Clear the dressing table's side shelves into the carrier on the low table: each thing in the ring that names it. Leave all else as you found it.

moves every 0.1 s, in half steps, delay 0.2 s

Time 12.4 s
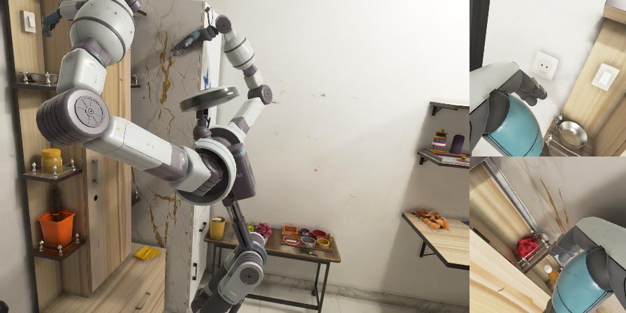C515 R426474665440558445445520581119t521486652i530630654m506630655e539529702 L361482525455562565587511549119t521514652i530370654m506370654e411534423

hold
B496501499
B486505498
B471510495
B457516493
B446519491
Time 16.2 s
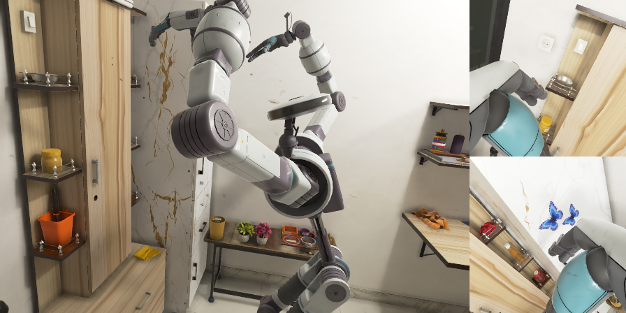C515 R526473658435558451454520586119t521486652i530630654m506630655e642528684 L446480525462562569591511540119t521514652i530370654m506370654e483534421

R498464502e514452497 L496464500e475480525
R482484503e504466500 L482490503500500498500e475498523
R478500505500500498500 L480506503500500496500e477512517
L486510503e486510511
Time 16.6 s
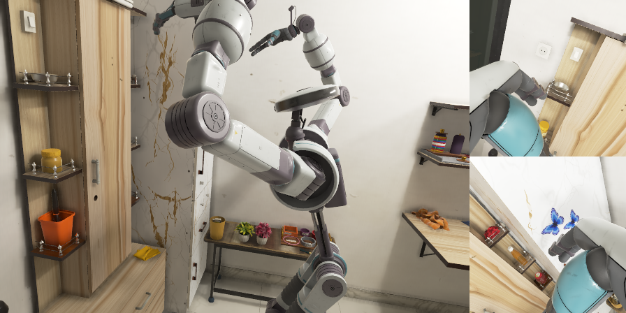C515 R527465658434558451454520586119t521486652i530630654m506630655e645519683 L447473525462561569591511540119t521514652i530370654m506370654e478531426

L496502502
hold
hold
hold
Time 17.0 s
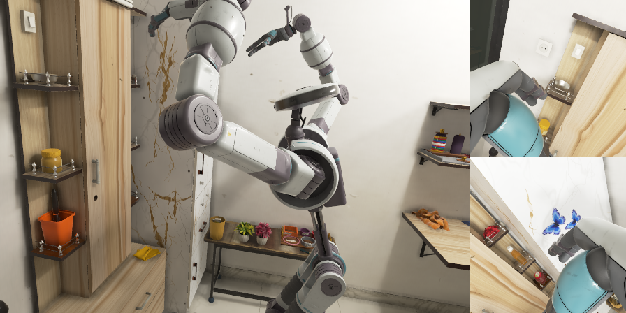C515 R525466659435558451454520586119t521486652i530630654m506630655e644519683 L445474525463562569591511540119t521514652i530370654m506370654e476532428

L498502502
L492506508504502498500
L489510516508504496500
L487514523512504494500e496512496
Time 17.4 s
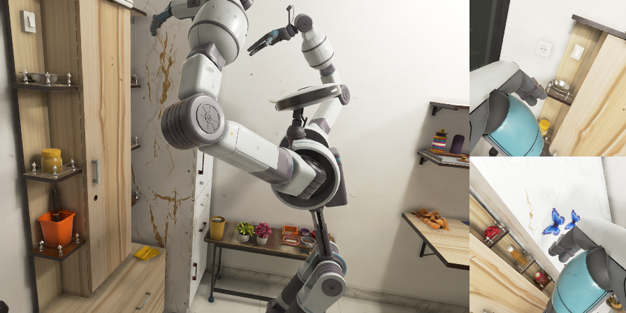C515 R525466658434558451454520586119t521486652i530630654m506630655e644519683 L445474526463561570591509539119t521514652i530370654m506370654e476533428

L485518531518506491500e496514496
L483522539522508487500e494520494
L480532545527510483500e488528498
L478536551531510479500e488534494
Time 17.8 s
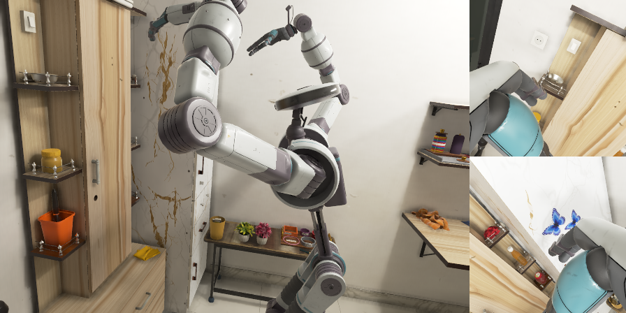C515 R526466658434558451454520586119t521486652i530630654m506630655e644519683 L443477532470555578593500536119t521514652i530370654m506370654e475536427

L476542557535512475500e486540495
L476546561539512471500e484546493
L478546561545512464500e486550493
L480548561548512458500e489554486
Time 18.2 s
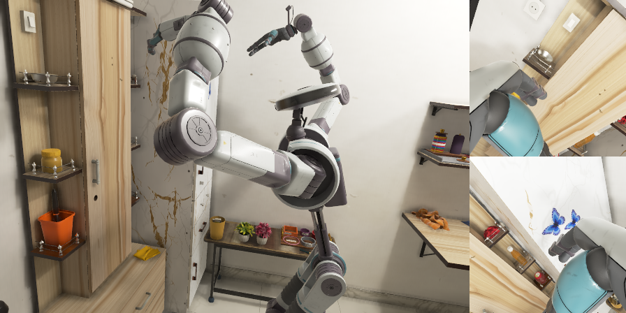C515 R525466658435558451454520586119t521486652i530630654m506630655e644519683 L439485544484540590594477527119t521514652i530370654m506370654e472543427

L480554561550512450500e489558486
L480556559554512444500e490562488
L480556555556510438500e491566486
L480560549557508430500e494566488
